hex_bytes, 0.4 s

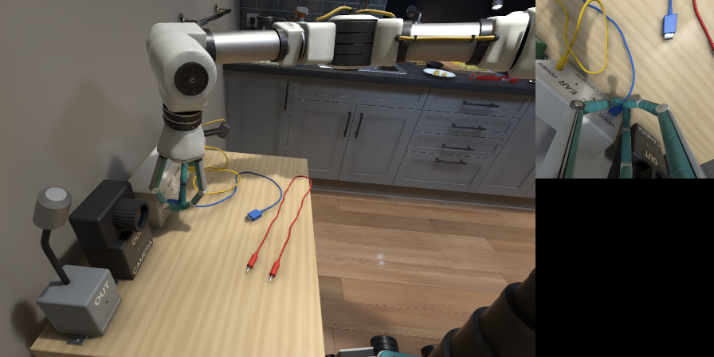R -158 392 444, -15 98 11, 12 13 -98, 3, tips 0 -12 199, 0 2 199, -6 8 199. Camera 445, 4 58 82, 100 -6 0

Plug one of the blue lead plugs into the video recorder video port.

7C27F67FF800800800FFF800800800800800800800800800
